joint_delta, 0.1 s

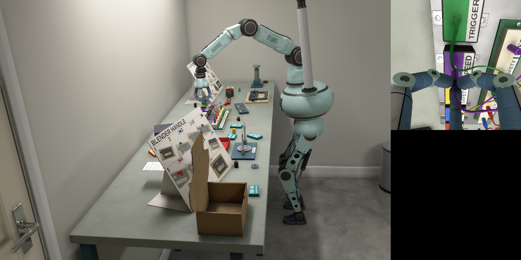R joints -25 46 72 2 56 -129, 548 280 951, -2 7 -100, -89 45 5, 7, tips 0 -13 132, 9 6 132, -10 5 133. Torso joints 306. Base. Camera 50 2565 1629, 22 -91 -34, -97 -21 -9

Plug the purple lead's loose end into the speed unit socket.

R501503502501495499493t500505496i492495494m509495494 B500500500
